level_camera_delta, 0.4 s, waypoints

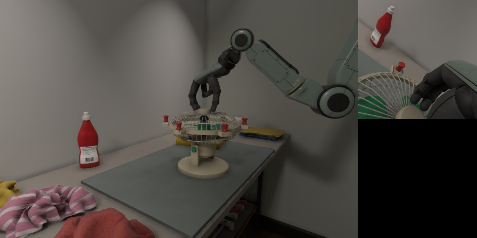R 96 94 804, -1 100 1, -79 -1 61, 51, tips 20 20 148, 32 91 150, 8 91 150, -14 51 69. Base. Camera 347, 0 17 98, 100 0 0

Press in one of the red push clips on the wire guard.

R500487500500500500506t500498500i499505500m500503500r500498509
